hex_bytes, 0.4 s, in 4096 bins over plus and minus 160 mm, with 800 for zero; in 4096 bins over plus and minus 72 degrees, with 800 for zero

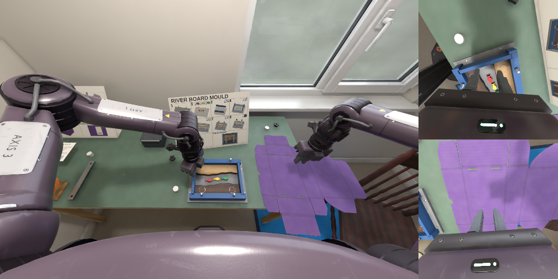R 406 553 307, 0 100 0, 100 0 -1, 22. L -66 580 275, 0 100 1, 40 -1 92, 39. Base. Head 0 52. Camera 686, 0 79 61, 100 0 0

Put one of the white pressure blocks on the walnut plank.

800800800800800800CC9A8245B9B37FC8019F6A91800800800800800
